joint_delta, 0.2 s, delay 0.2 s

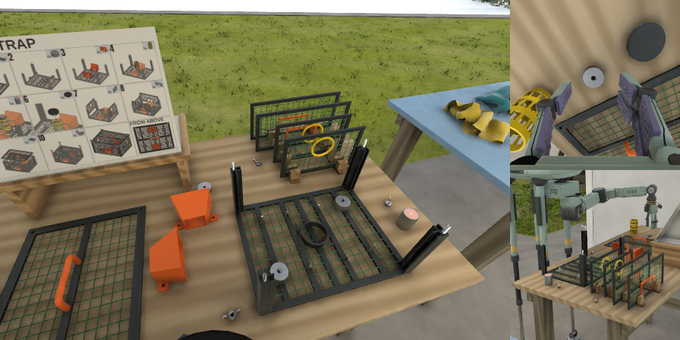R joints -94 97 85 83 83 96 -42, 587 450 80, 0 0 -100, 78 -62 1, 66. Torso joints 615. Base. Head -24 44. Camera 231 -34 549, 66 -29 -69, -41 -91 0

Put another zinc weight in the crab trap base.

R494484517514516482492500 E499500
